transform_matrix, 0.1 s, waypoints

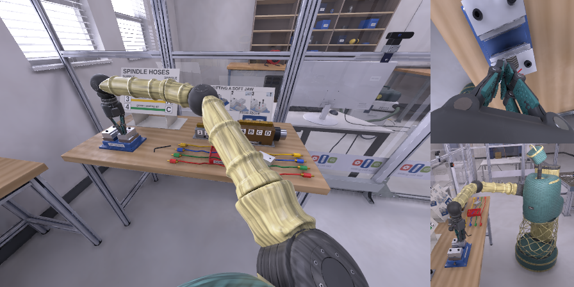R 956 -143 113, 0 -1 -100, 2 -100 1, 6. Base. Head -42 34. Camera 116 -60 483, 62 -55 -56, -67 -74 0
matrix: 1.000 0.015 0.002 0.956 0.015 -1.000 -0.008 -0.143 0.002 0.008 -1.000 0.113; gripper: 0.006
base: 0.000 0.000 0.000
head: -0.733 0.593

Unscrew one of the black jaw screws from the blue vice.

matrix: 0.993 0.116 0.003 0.956 0.116 -0.993 -0.007 -0.142 0.002 0.007 -1.000 0.113; gripper: 0.000
base: 0.000 0.000 0.001
head: -0.724 0.591
